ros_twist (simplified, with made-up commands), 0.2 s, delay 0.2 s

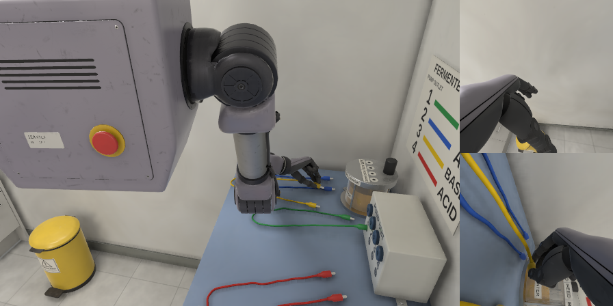R 498 -450 56, -24 -73 -64, 87 -45 18, 7, tips 15 35 124, 21 59 126, 5 55 125, -12 41 58, -27 38 53. L 569 236 288, 7 -3 -100, -92 -38 -5, 96, tips 15 12 123, 26 -105 124, 5 -106 125, -16 -106 122, -40 -102 103. Base. Camera -419 -249 713, 86 10 -50, 9 -100 -4

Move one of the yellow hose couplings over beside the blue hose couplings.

right_twist: {linear: {x: 0.007, y: 0.000, z: 0.019}, angular: {x: 0.00, y: 0.00, z: 0.09}}
right_gripper: {position: 0.000}
right_thumb: {thumb_x: 0.000, thumb_y: 0.000, thumb_z: 0.000}
right_index: {index_x: 0.000, index_y: 0.000, index_z: 0.000}
right_middle: {middle_x: 0.000, middle_y: 0.000, middle_z: 0.000}
right_ring: {ring_x: 0.000, ring_y: 0.000, ring_z: 0.000}
right_little: {little_x: 0.000, little_y: 0.000, little_z: 0.000}
left_twist: {linear: {x: 0.000, y: 0.000, z: 0.000}, angular: {x: 0.00, y: 0.00, z: 0.00}}
left_gripper: {position: 0.096}
left_thumb: {thumb_x: 0.000, thumb_y: 0.000, thumb_z: 0.000}
left_index: {index_x: 0.000, index_y: 0.000, index_z: 0.000}
left_middle: {middle_x: 0.000, middle_y: 0.000, middle_z: 0.000}
left_ring: {ring_x: 0.000, ring_y: 0.000, ring_z: 0.000}
left_little: {little_x: 0.000, little_y: 0.000, little_z: 0.000}
cmd_vel: {linear: {x: 0.000, y: 0.000}, angular: {z: 0.00}}
